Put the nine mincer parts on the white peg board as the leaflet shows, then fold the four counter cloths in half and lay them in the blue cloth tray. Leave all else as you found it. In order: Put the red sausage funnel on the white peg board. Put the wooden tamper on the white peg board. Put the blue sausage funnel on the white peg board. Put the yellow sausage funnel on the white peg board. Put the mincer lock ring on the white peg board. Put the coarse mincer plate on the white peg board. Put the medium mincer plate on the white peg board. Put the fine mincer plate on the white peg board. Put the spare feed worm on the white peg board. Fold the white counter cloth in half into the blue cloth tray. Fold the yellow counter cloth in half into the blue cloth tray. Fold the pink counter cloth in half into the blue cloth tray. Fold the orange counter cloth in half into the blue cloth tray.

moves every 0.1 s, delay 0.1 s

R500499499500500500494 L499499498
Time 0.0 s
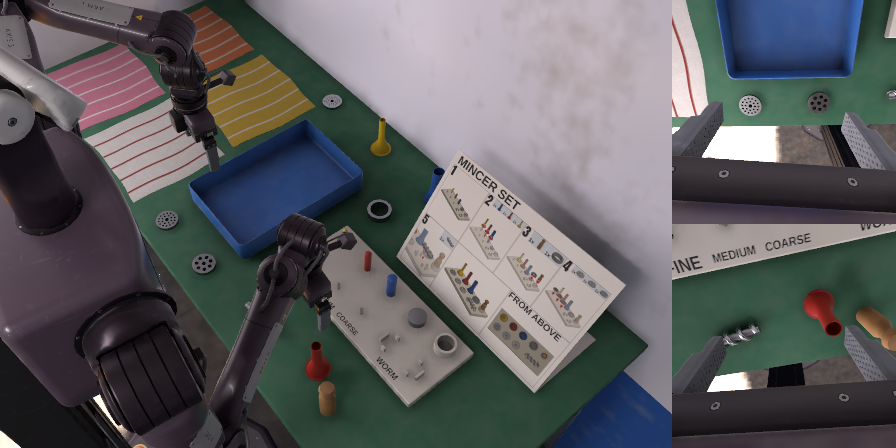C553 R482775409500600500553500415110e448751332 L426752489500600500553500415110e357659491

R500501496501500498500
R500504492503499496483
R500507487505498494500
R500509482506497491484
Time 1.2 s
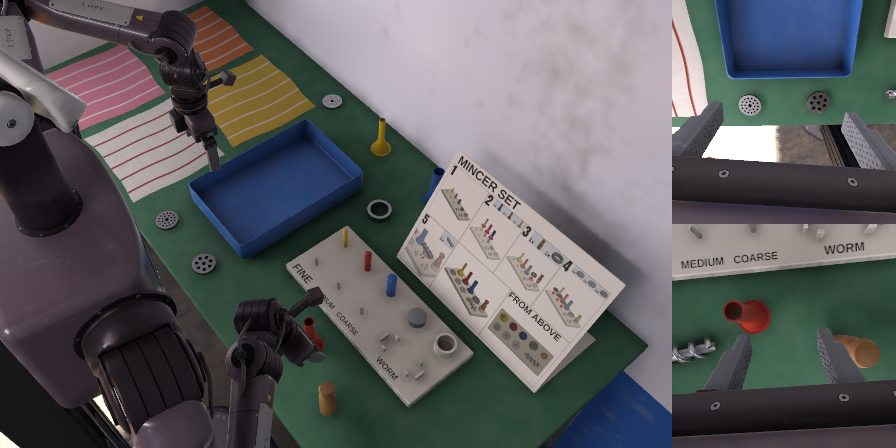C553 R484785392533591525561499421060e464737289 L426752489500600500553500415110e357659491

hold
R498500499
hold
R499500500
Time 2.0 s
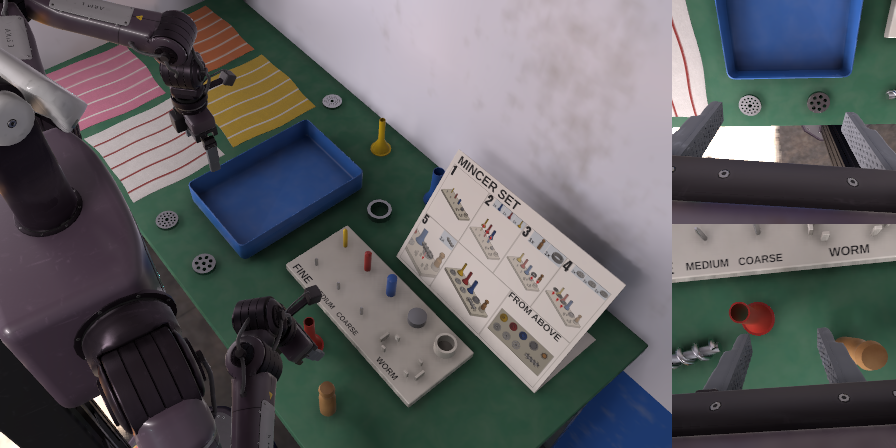C553 R483785395533591526561500421060e467737289 L426752489500600500553500415110e357659491

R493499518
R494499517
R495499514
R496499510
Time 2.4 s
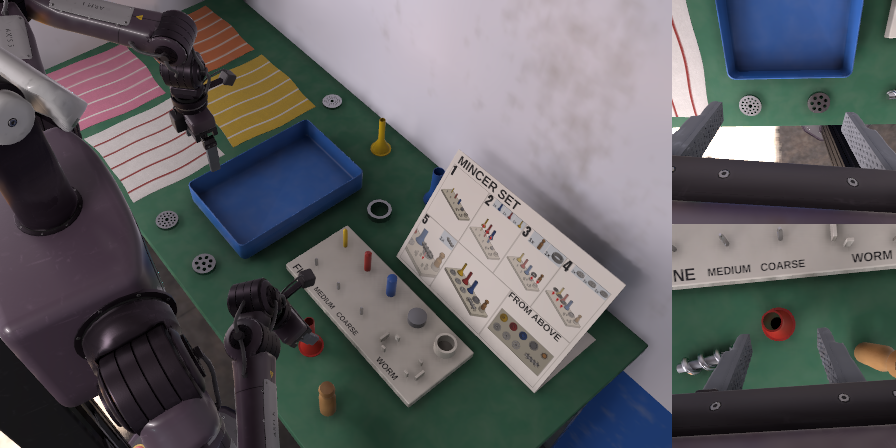C553 R480785403533591526561500421060e472740298 L426752489500600500553500415110e357659491

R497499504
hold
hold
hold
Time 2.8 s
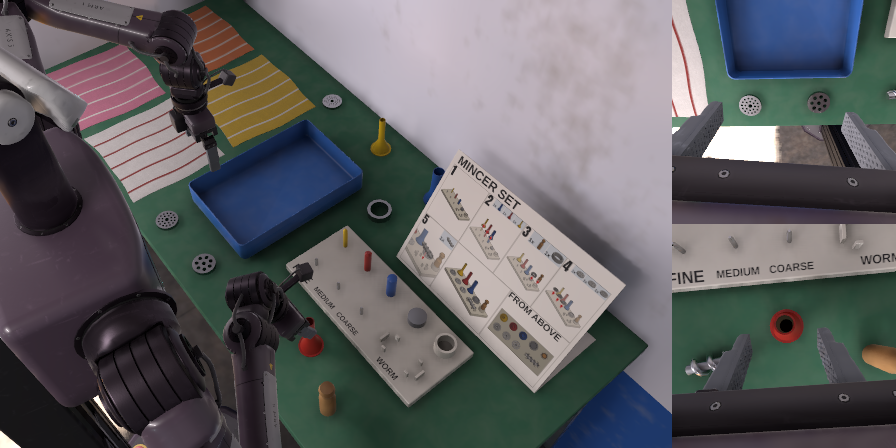C553 R479784405533591526561500421060e472741301 L426752489500600500553500415110e357659491

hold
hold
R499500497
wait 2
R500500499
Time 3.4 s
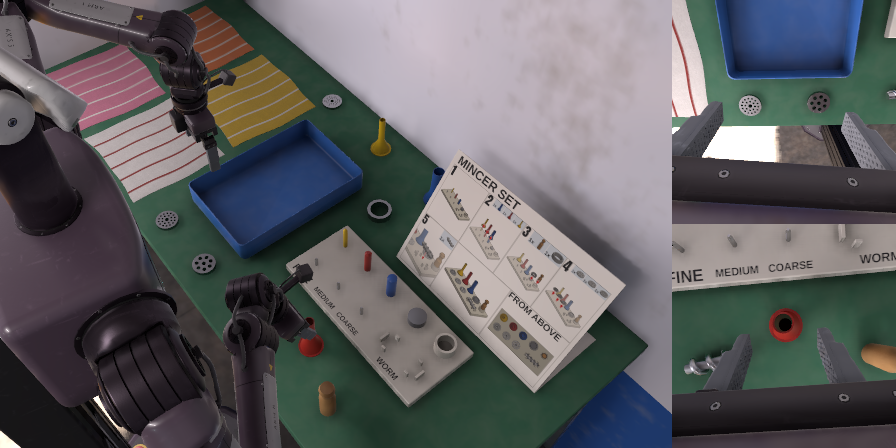C553 R479785405533591526561500421060e472741301 L426752489500600500553500415110e357659491

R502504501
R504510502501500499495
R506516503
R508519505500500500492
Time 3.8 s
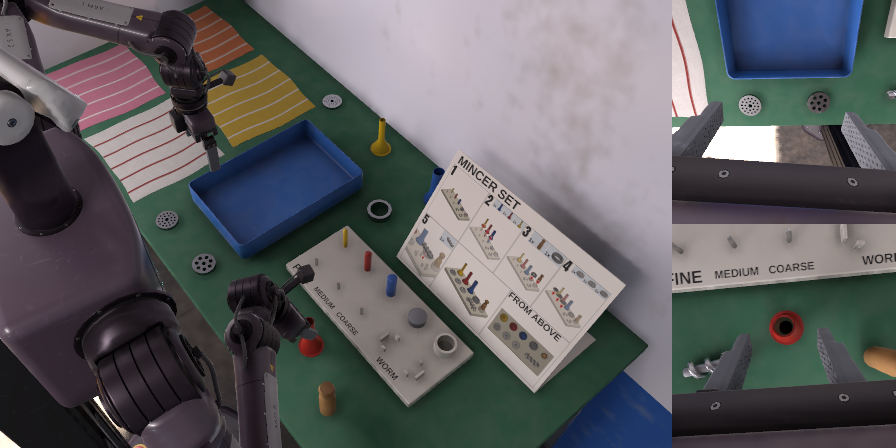C553 R480787405534590526561500421060e473740301 L426752489500600500553500415110e357659491

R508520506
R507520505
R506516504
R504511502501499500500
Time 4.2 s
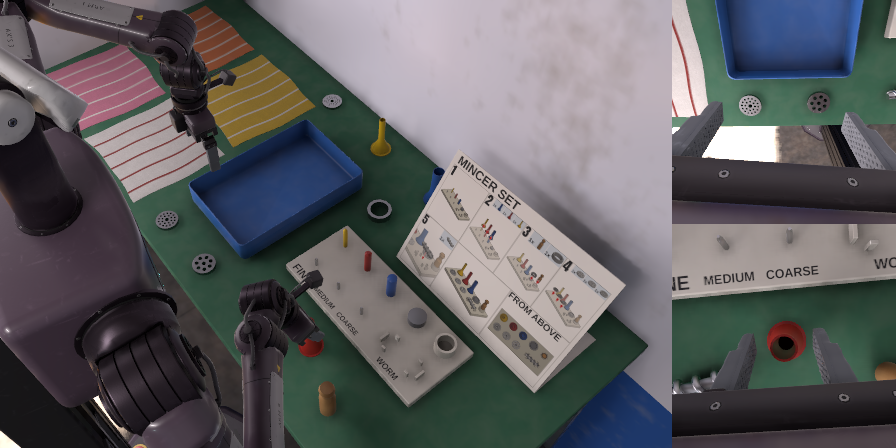C553 R484796408534591526561500421052e472742304 L426752489500600500553500415110e357659491

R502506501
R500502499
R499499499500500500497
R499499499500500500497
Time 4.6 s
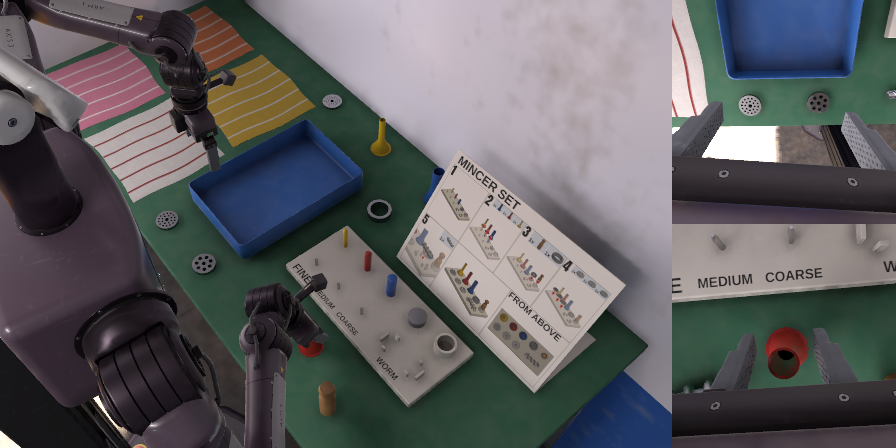C553 R485799409533590527562500421052e471743304 L426752489500600500553500415110e357659491

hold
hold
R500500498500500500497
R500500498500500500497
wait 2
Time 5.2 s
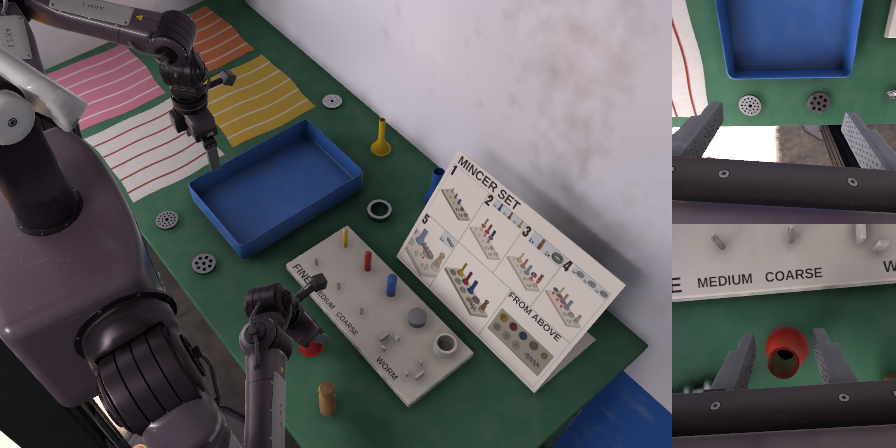C553 R485799409533591526562500421052e471743305 L426752489500600500553500415110e357659491

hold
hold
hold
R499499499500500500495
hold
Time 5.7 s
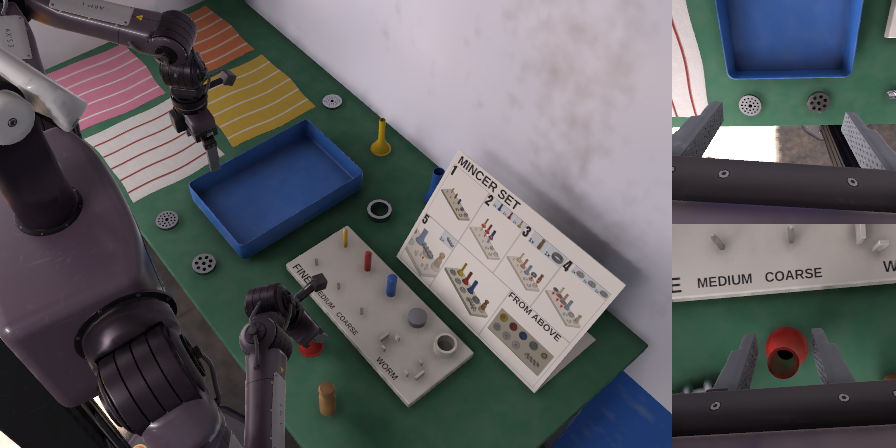C553 R485799409533591526562500421044e471743305 L426752489500600500553500415110e357659491

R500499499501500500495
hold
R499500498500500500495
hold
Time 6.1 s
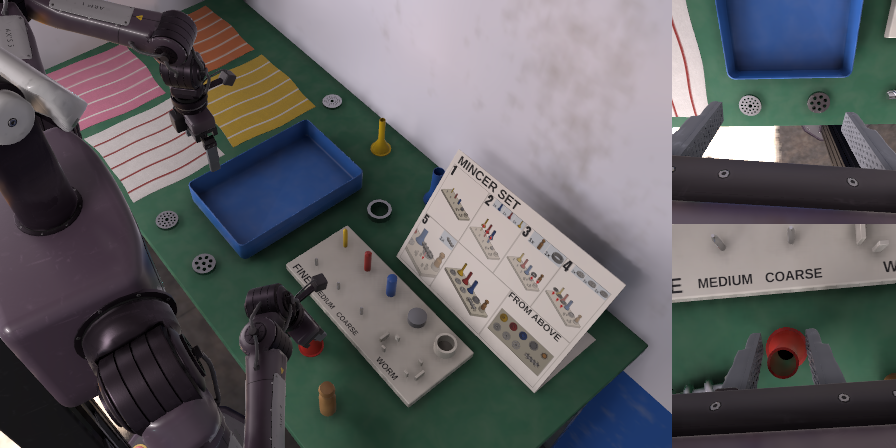C553 R485799409533590527562501421034e471743304 L426752489500600500553500415110e357659491

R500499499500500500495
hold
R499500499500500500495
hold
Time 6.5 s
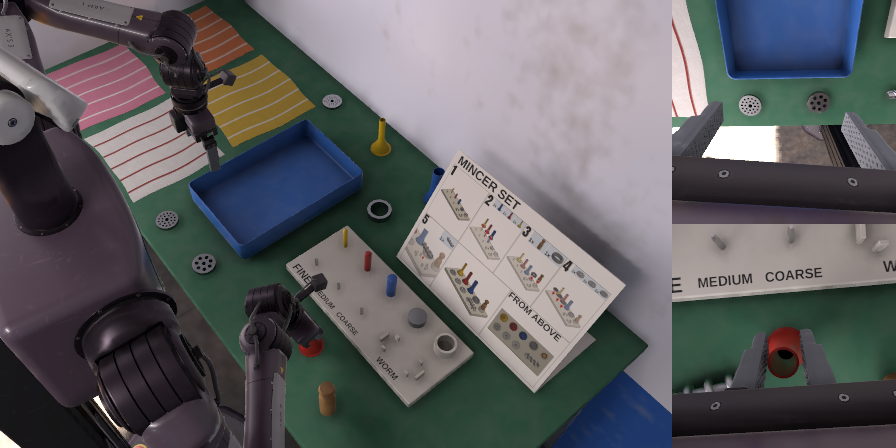C553 R485799409533591526562500421024e470743304 L426752489500600500553500415110e357659491

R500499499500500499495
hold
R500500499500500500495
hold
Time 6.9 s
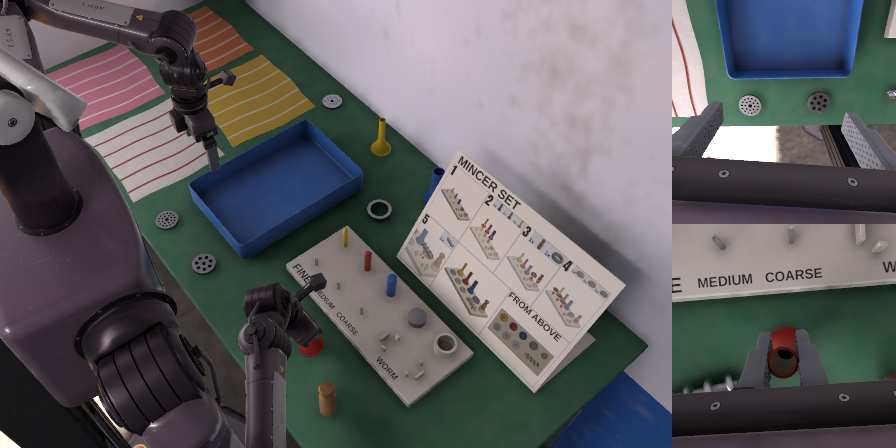C553 R485799409534590526562500421021e472742305 L426752489500600500553500415110e357659491

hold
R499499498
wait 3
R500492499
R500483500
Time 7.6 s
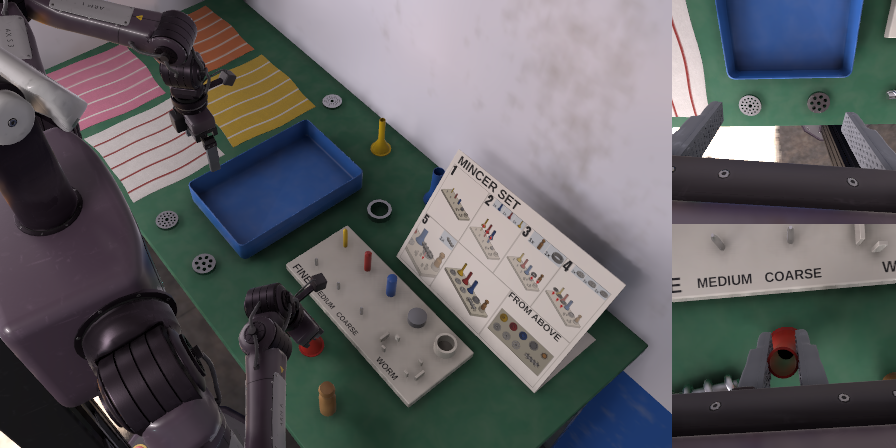C553 R485799409534590526562500421020e471742305 L426752489500600500553500415110e357659491

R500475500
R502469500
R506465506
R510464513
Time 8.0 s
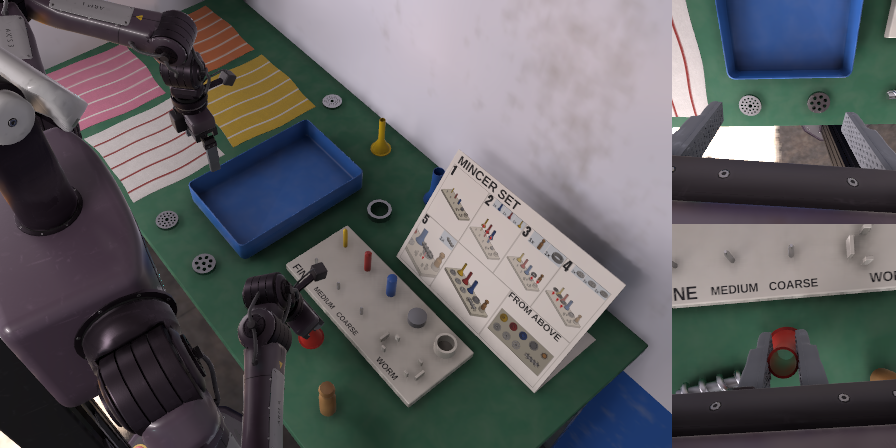C553 R486789410534590526562500421020e469743305 L426752489500600500553500415110e357659491

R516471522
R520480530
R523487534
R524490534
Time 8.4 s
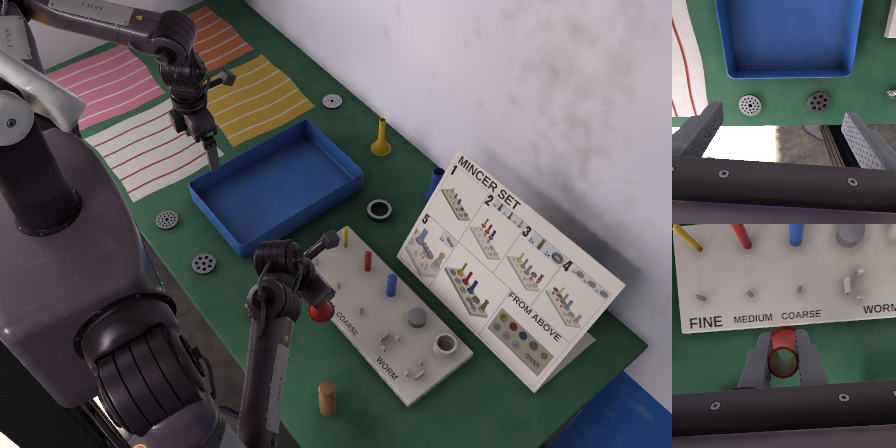C553 R492776420533591526562500421020e465748318 L426752489500600500553500415110e357659491

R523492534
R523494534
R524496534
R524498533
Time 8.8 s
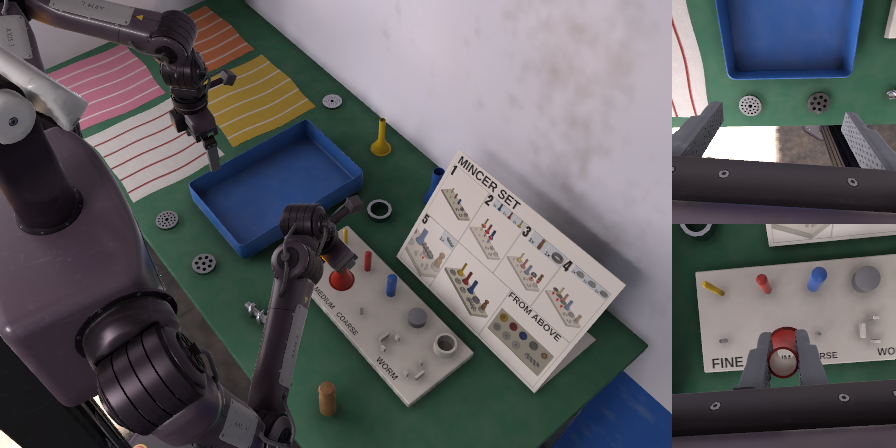C553 R503773436534591526562500421020e467748336 L426752489500600500553500415110e357659491

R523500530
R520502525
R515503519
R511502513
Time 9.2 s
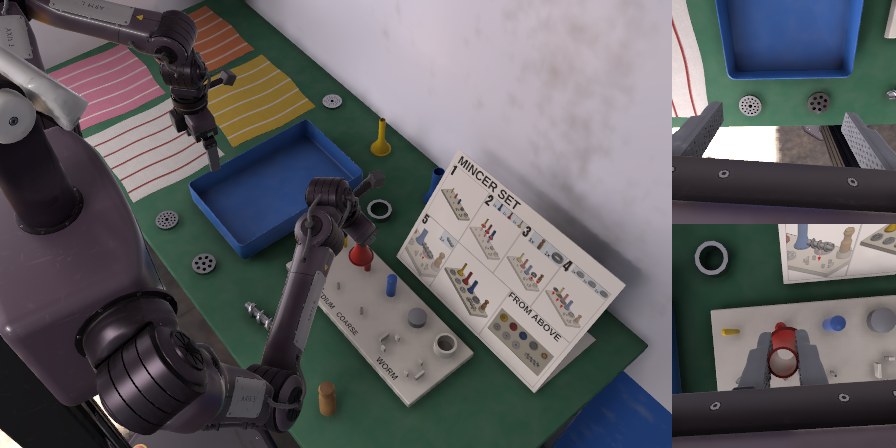C553 R513774450533591526562500421020e470743350 L426752489500600500553500415110e357659491

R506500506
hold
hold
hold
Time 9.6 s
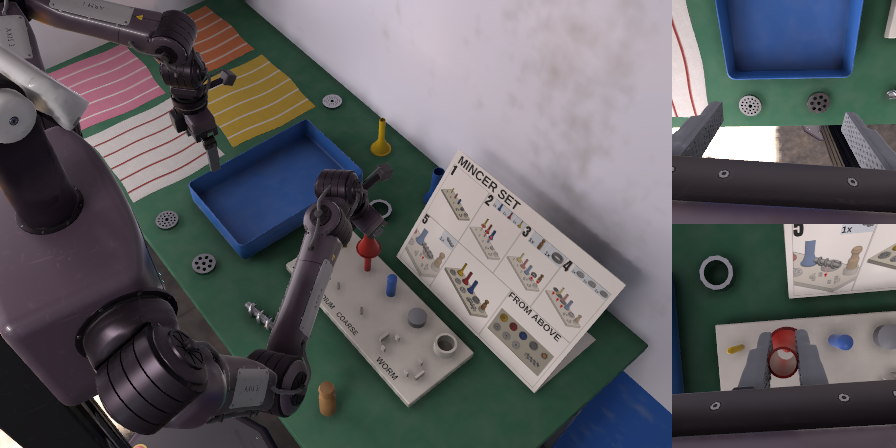C553 R516774454534590526562500421020e471741354 L426752489500600500553500415110e357659491

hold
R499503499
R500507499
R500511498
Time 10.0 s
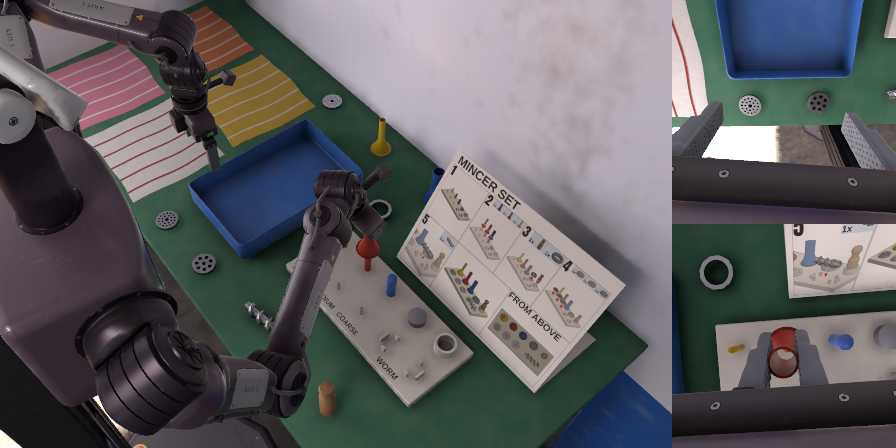C553 R516775454534590526562500421020e471741354 L426752489500600500553500415110e357659491

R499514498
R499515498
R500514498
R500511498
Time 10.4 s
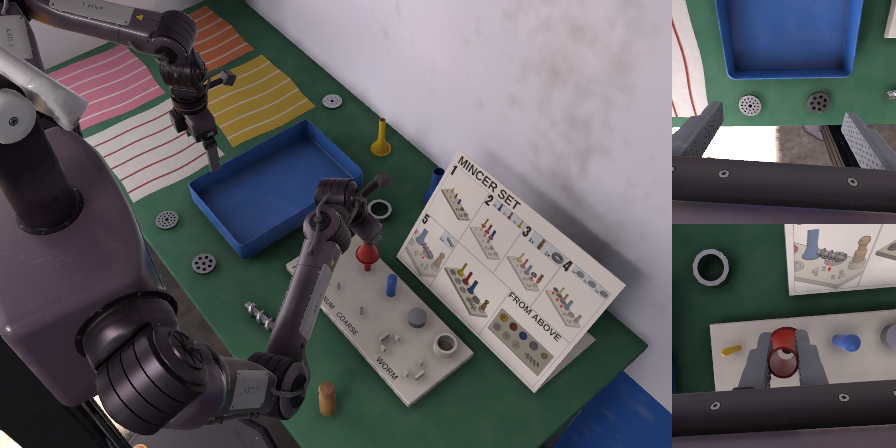C553 R516781454534590526562500421020e471742353 L426752489500600500553500415110e357659491

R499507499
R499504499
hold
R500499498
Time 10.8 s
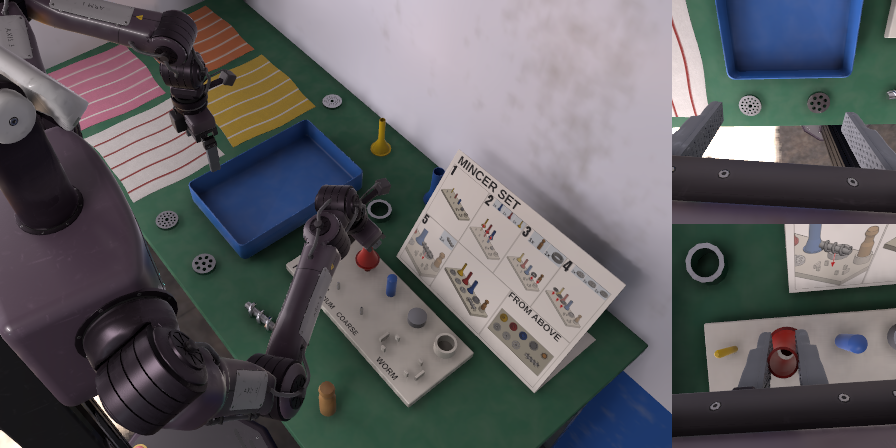C553 R516785454534590526562500421020e471742353 L426752489500600500553500415110e357659491

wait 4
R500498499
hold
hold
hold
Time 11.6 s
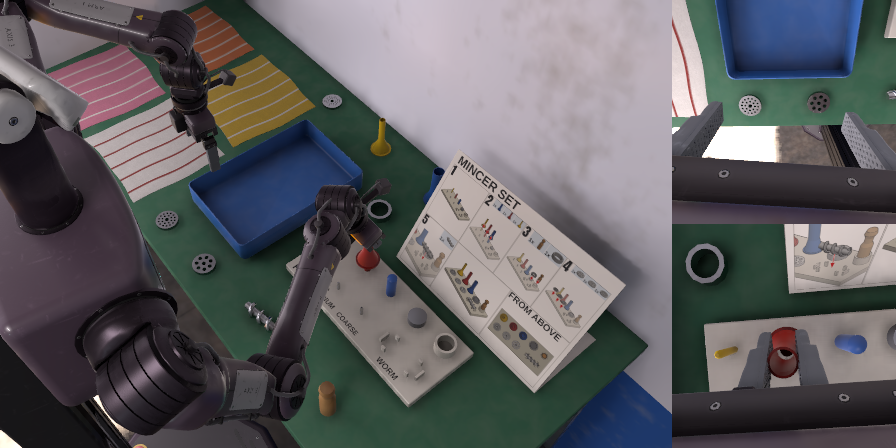C553 R516785454534590526562500421020e471742353 L426752489500600500553500415110e357659491

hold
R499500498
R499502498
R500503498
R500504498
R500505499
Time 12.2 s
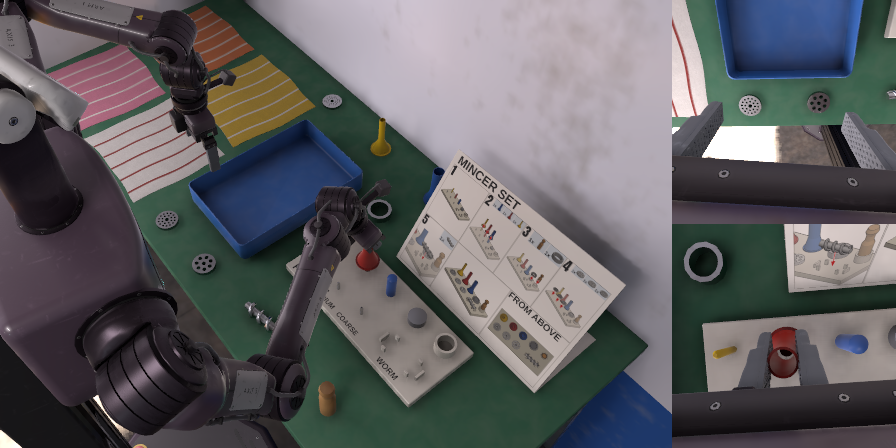C553 R516786454534590526562500421020e471742353 L426752489500600500553500415110e357659491

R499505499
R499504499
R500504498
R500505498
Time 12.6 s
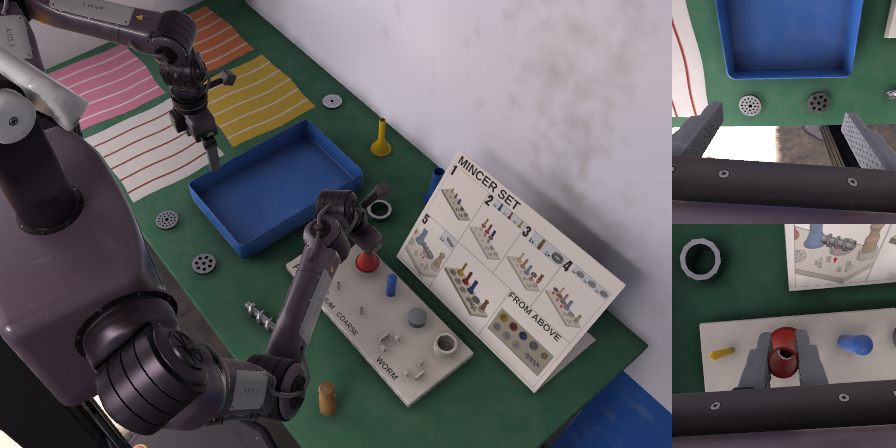C553 R516789454534590526562500421020e471742353 L426752489500600500553500415110e357659491

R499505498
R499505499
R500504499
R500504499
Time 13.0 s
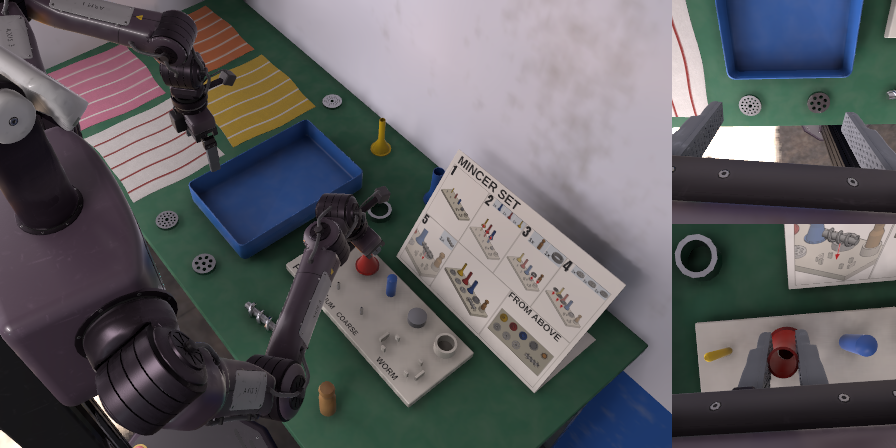C553 R516791454534590526562500421020e471742353 L426752489500600500553500415110e357659491

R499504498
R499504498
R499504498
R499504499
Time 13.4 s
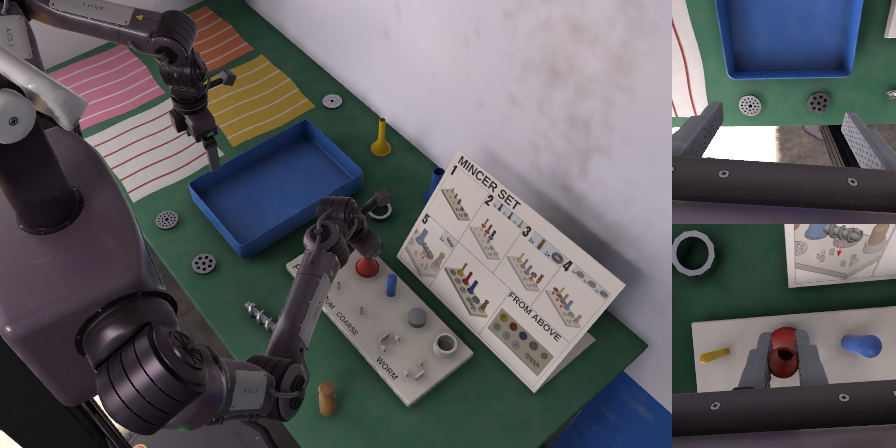C553 R516794454534590526562500421020e470742352 L426752489500600500553500415110e357659491

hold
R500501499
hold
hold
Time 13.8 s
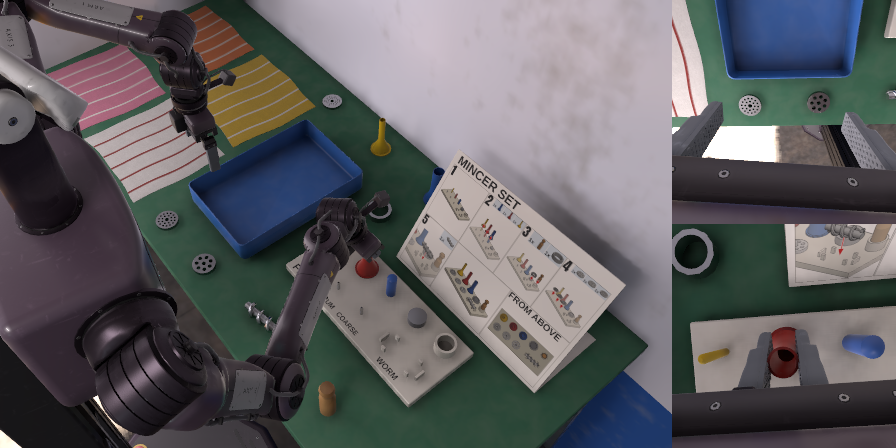C553 R516794454534590526562500421020e470742353 L426752489500600500553500415110e357659491

R500499499
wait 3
R499499498500500500530
hold
hold
